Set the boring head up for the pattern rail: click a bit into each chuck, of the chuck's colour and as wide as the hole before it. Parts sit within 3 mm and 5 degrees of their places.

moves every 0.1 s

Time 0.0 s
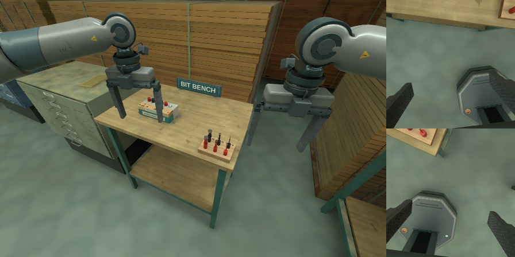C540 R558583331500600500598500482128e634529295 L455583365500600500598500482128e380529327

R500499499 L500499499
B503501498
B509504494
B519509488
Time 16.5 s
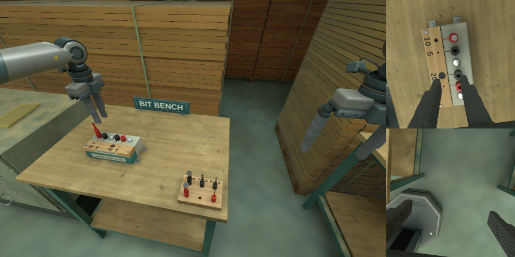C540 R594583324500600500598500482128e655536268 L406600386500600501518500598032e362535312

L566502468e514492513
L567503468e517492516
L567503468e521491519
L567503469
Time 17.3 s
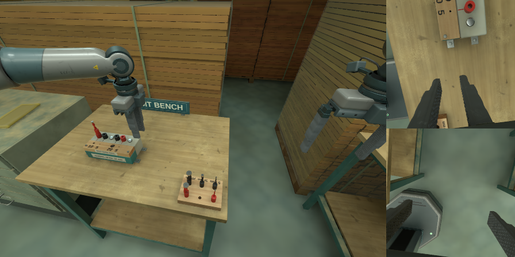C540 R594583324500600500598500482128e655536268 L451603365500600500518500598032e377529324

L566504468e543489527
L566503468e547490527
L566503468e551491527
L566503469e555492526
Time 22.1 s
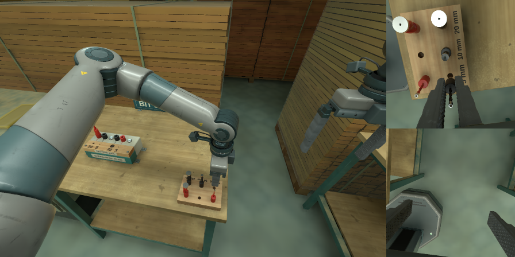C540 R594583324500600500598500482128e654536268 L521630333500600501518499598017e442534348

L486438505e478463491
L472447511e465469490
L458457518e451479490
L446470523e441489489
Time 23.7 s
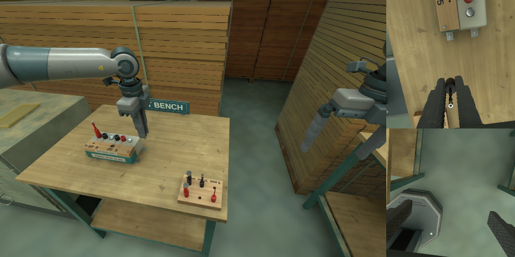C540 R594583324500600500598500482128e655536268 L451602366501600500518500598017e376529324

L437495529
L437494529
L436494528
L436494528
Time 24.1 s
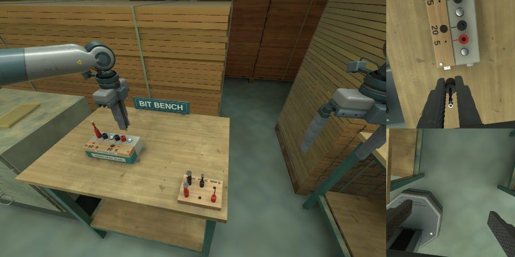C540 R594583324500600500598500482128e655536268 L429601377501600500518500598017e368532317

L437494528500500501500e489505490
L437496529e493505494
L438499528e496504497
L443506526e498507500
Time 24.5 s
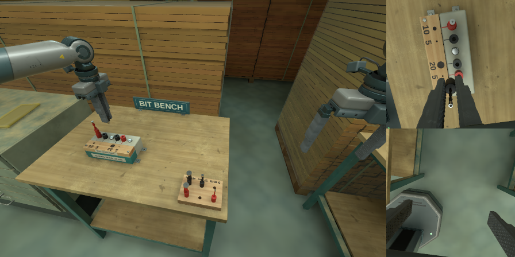C540 R594583324500600500598500482128e655536268 L410600385501600500518500598017e364534313

L450514522e499509501
L466526515e500512503
L482534508e500515503
L494536503e501514504
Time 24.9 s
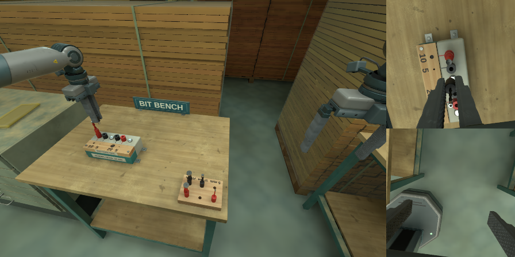C540 R594583324500600500598500482128e655536268 L395606392501600500518500598017e363538313

L499531500e501511503
L501520499
hold
hold
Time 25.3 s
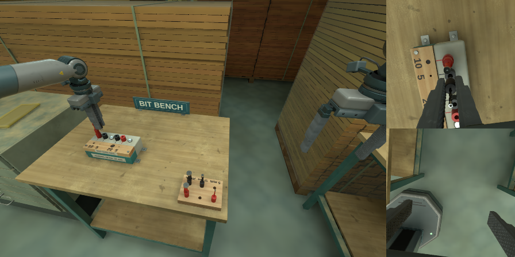C540 R594583324500600500598500482128e655536268 L394616393500600500518500598017e363540314

hold
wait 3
L502498498
hold
hold
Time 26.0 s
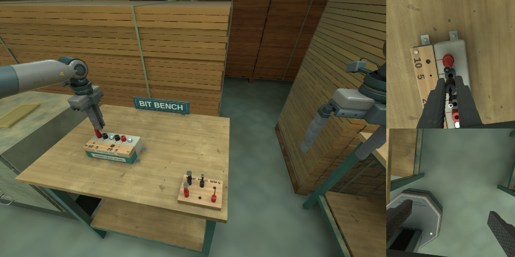C540 R594583324500600500598500482128e655536268 L394616393500600500518500598017e363540314

hold
hold
L500504499
L500509499
L500513499
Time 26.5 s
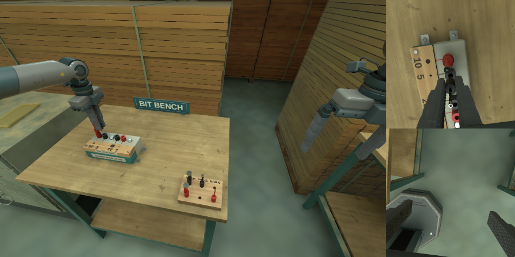C540 R594583324500600500598500482128e655536268 L394617393500600500518500598017e363541314

L500513499
L500512499
L500511499
L500510499
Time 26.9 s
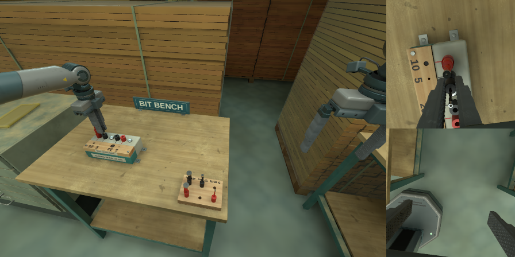C540 R594583324500600500598500482128e655536268 L394622393500600500518500598017e363543314

L501509499
L501509499
L501510499500500499500
L501509499
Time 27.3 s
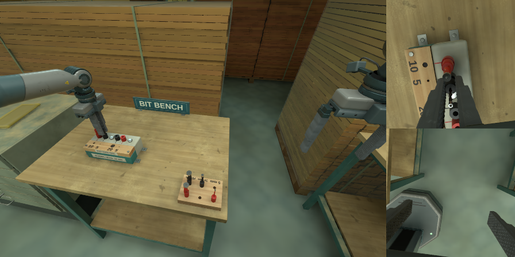C540 R594583324500600500598500482128e655536268 L394624393500600500518500598017e363544315

L500510499
L500510499
hold
hold
L501503499
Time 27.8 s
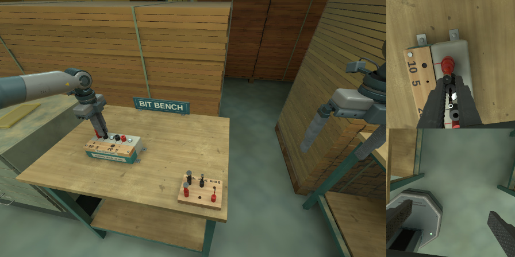C540 R594583325500600500598500482128e655536269 L394626394500600500518500598017e363545315

L501500499
L501498499
L501497499
L501496499
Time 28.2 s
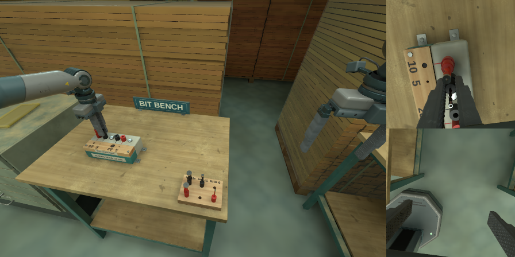C540 R594583324500600500598500482128e655536268 L394626393500600500518500598017e363545314

hold
hold
L501496499500500500516
hold
hold
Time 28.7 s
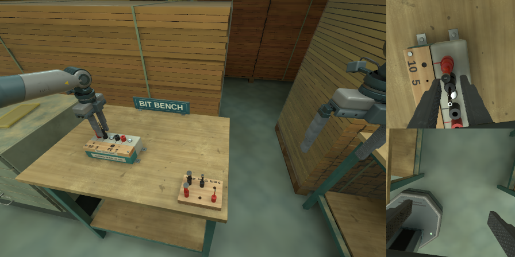C540 R594582324500600500598500482128e655536268 L394625393501600500518500598033e363544314

hold
L500498499
L500488499
L500475499
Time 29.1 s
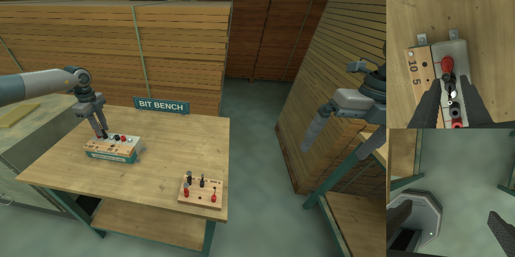C540 R594583324500600500598500482128e655536268 L394624393501600500518500598033e363544314

L500458499
L501447498e502480498
L505447496e503480499
L512456492e504481500
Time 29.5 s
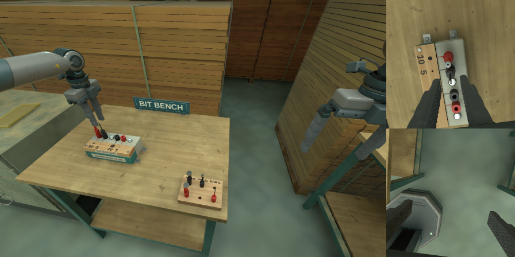C540 R594583324500600500598500482128e655536268 L395607393501600500518500598033e363539313

L528469484
L542480476
L554489470
L559496467500500500500
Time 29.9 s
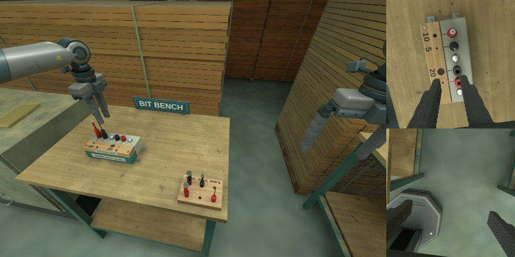C540 R594582324500600500598500482128e655536268 L409601385500600500518500598033e363534313

L561500466e509493508
L561503466e513493512
L562504465e515493514
L562504465e519493517
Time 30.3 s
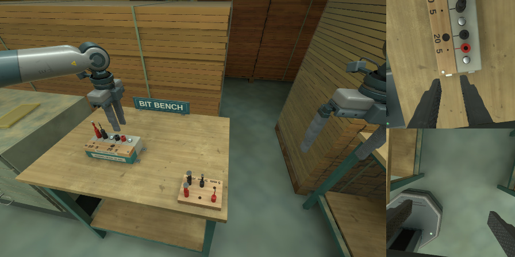C540 R594583324500600500598500482128e655536268 L427602376500600501518499598033e366532315

L562504465e523492520
L561503466e527491522
L561503466e529491523
L561504466e534491525
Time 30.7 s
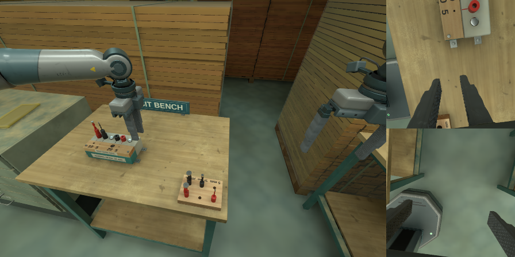C540 R594583324500600500598500482128e655536268 L450603363500600500518500598033e374529322

L561504465e538491526
L561504465e541491526
L561504465e546492527
L561505466e548491526
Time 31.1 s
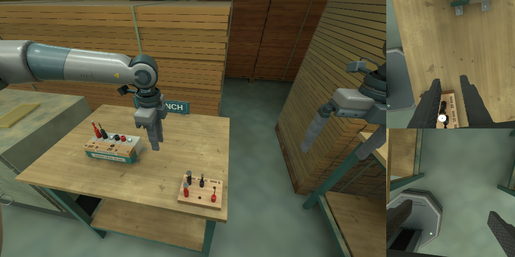C540 R594583324500600500598500482128e655536268 L471605352500600500518500598033e387525331

L560508466
L559513466
L554520469
L546527474
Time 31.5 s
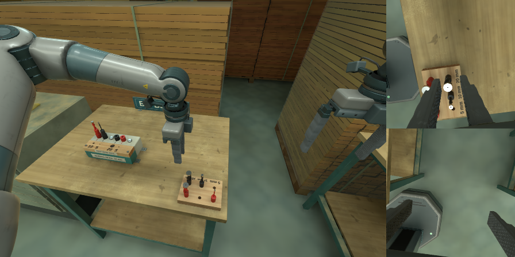C540 R594583324500600500598500482128e655536268 L488609342500600500518500598033e405524339

L531530482
L516528490e521514510
L505519495
hold
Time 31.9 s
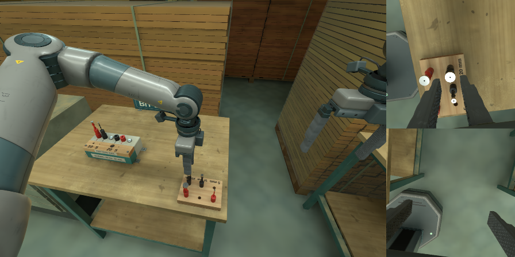C540 R594583324500600500598500482128e654536268 L497618338500600500518500598033e415528343

hold
hold
hold
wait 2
L498499500
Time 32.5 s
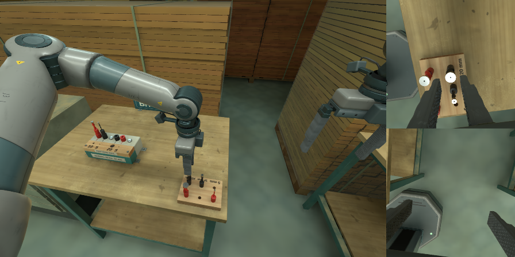C540 R594583324500600500598500482128e655536268 L497619338500600500518500598033e415528343

L497500500
hold
L498500499
hold
hold
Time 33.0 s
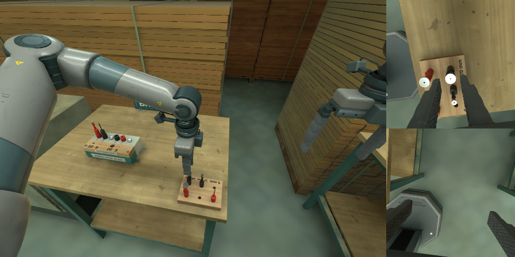C540 R594583324500600500598500482128e655536268 L496619338500600500518500598033e414528343

L499507499
L499516499
L499530499
L500539499
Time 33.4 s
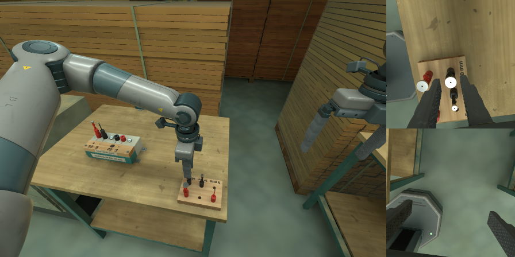C540 R594583324500600500598500482128e655536268 L496625338500600500518500598033e415532344

L500544499
L499543499
L499535499e506521504
L499525499e505515503
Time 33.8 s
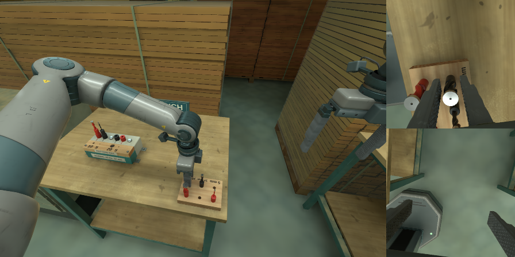C540 R594582324500600500598500482128e655536268 L496639338500600500518500598033e417541346

L499514499
hold
hold
L499500499501500500468
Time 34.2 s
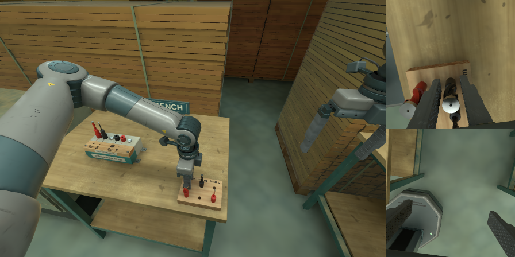C540 R594583324500600500598500482128e655536268 L496642338500600500518500598027e418543347

hold
hold
hold
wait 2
L499486499
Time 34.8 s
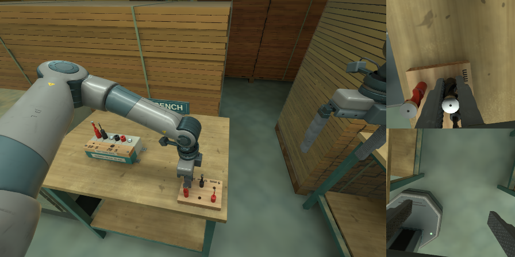C540 R594583324500600500598500482128e655536268 L496642338500600500518499598019e418543347

L499472499
L500452500
L498440500
L493434503e485460488
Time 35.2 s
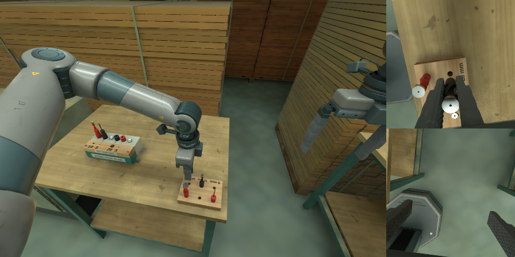C540 R594583324500600500598500482128e655536268 L496627338500600501518499598019e416536345

L484437508e477463485
L469449517e463472481
L454462526
L443476532
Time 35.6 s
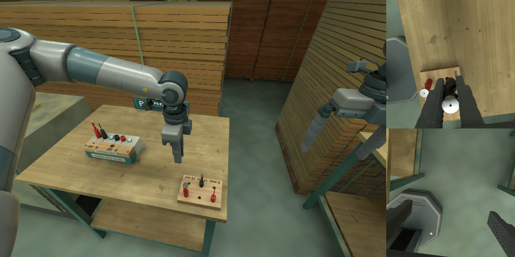C540 R594583324499600500598501482128e654536268 L485610345501600500518499598019e404525339

L438485535
L437492536e449509476
L437496536e454510476
L437498536e460510477
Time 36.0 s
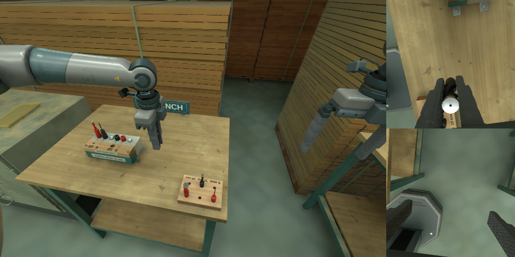C540 R594583324500600500598500482128e655536268 L465607357501600500518500598019e386527331

L437498537e464511478
L437498537e468511479
L437498537e473511481
L437498536e477510483
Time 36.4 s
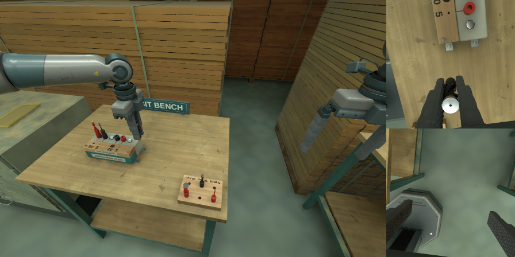C540 R594583324500600500598500482128e655536268 L444607370501600500518500598019e374531323

L437498536e481509485
L437500536e485508488
L438502536
L441508535
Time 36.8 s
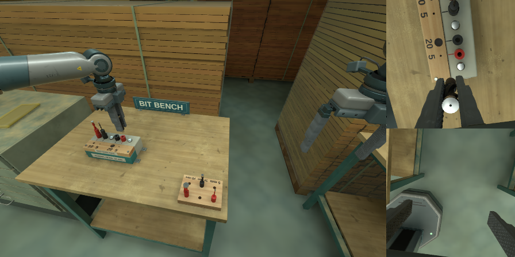C540 R594583324500600500598500482128e655536268 L425607381501600500518500598019e367534317

L447514532
L461520522500500501500
L477522513
L491516505
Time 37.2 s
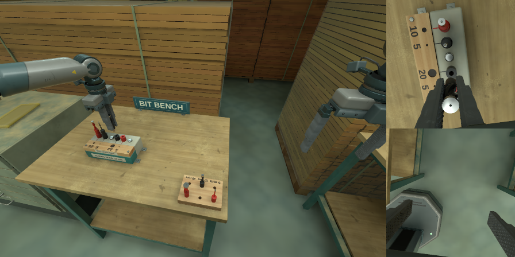C540 R594582324500600500598500482128e655536268 L410615390501600499518500598019e366538317

hold
hold
hold
hold
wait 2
